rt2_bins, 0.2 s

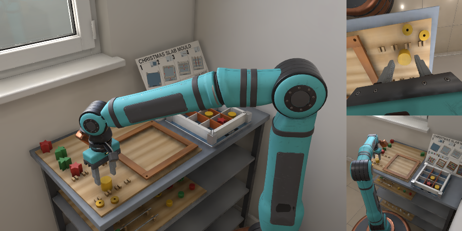R 610 108 62, 0 0 -100, 30 95 0, 54. Camera 114 743 753, 32 -80 -51, -93 -38 1

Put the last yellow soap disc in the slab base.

0 128 128 120 128 129 128 131
